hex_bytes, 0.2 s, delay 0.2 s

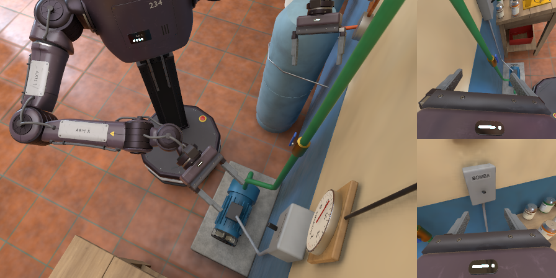R 28 719 187, 72 32 -61, -65 0 -76, 80. L 284 650 549, 1 66 -75, -86 39 34, 110. Camera 1878, -3 90 43, 100 3 0

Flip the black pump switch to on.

done
